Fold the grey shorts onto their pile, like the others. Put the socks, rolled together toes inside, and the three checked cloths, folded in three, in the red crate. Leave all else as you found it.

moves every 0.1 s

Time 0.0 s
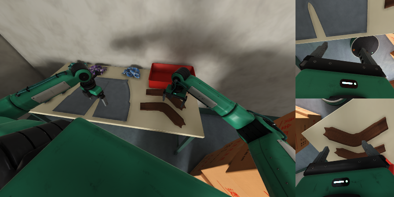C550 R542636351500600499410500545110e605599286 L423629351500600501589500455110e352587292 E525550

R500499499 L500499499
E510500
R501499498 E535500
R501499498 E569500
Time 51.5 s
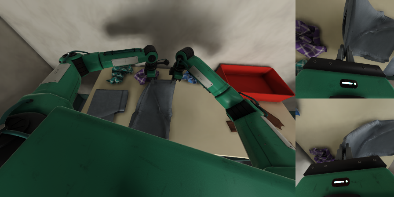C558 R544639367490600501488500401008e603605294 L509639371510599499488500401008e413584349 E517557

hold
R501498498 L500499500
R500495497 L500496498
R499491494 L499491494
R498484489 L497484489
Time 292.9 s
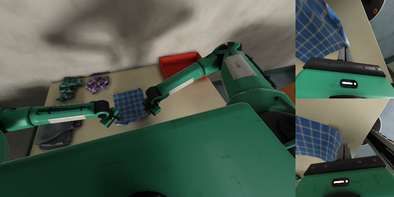C560 R504669314493599493566500425002e589579345 L444676300505600497447500415003e358591276 E486560

R505505481500492500500 L504505480
R505505481500492500500e503514496 L503505480
R505504483500493501500e507518493 L504504482
R505504485500494501500e505514494 L504504485
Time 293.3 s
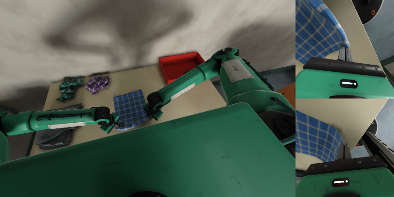C560 R506671307493599492574500432002e590584343 L446678293505600497447500415003e358593274 E486560

R504502489500496500500e500506498 L503503489
R502501493 L502501493
R501501496500499500500
hold
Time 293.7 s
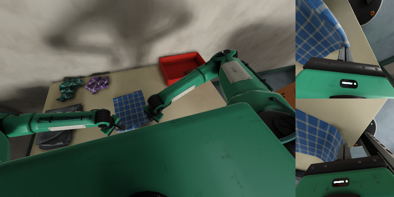C560 R506672304493599492576500435002e590586343 L446678291505600497447500415003e358595273 E486560

hold
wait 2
R500500501501501500500 L500500500
R499501503501502500500 L499500502
R498503507501504499500 L499500505
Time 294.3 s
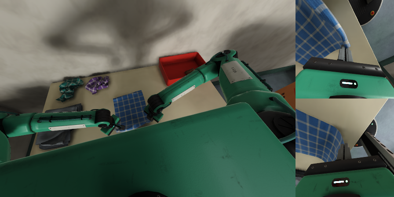C560 R506672305493600493575500433002e590586342 L446679291505600497447500415003e358595273 E486560

R497504511501505499500 L498501508
R496505514501507499500 L498502510
R496506515502508499500 L497502511
R497508515502509498500e495502501 L497502512
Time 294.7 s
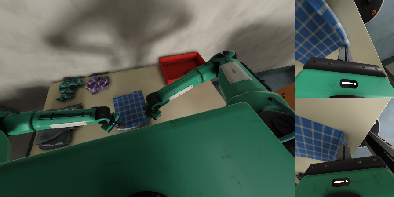C560 R505675311494600495568500426002e589588342 L445680295505600497447500415003e358594274 E486560

R497508515502508498500e494500502 L497503513
R496507515501505499500 L497504512
R496507515 L497504512
R496508515 L497505513
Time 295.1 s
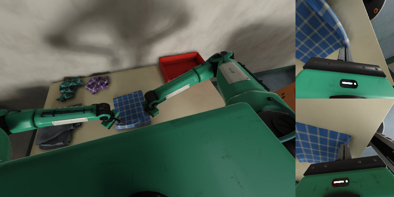C560 R503678318496600497561500421002e588588343 L443681301505600497447500415003e359594275 E486560

R496508515 L498505513
R497508515 L498506512
R497509514 L497507513
R497509514 L497507513
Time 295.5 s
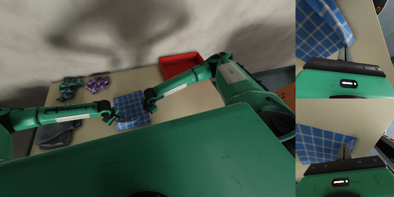C560 R502682325496600497562500421002e586589343 L442684307505600497447500415003e360594277 E486560

R497509514e494500502 L497507512
R497509514 L497508512
R496509514 L497508513e505500507
R496510513 L497508513
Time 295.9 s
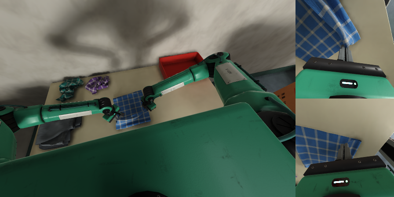C560 R500686331496600497562500421002e584590343 L441688313505600497447500415003e362595279 E486560

R497510513 L497508512
R497510513 L497508512
R497510513 L497508512501500501500
R497510513 L497509512
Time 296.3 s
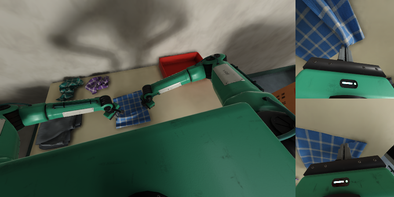C560 R499691337496600497561500421002e582592343 L439692319504600497447500415003e364596281 E486560

R496510513 L497509512
R496511512 L497509513
R497511512 L498510512
R497510511 L498509511
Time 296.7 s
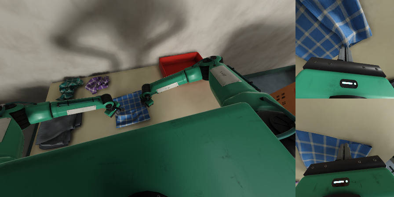C560 R497696343496600497561500421002e579594343 L438696325504600497447500415003e367598283 E486560

R497509509e491502501 L498507509
R498506506 L499505506
R500503504 L500503503
hold
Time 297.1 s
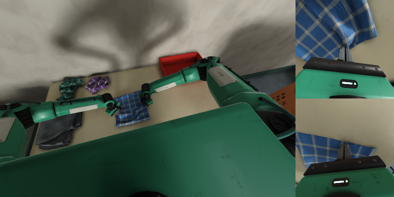C560 R496699347496600497561500421002e577595343 L438699328504600497447500415003e368599284 E486560

L501499500
R500499499
hold
hold
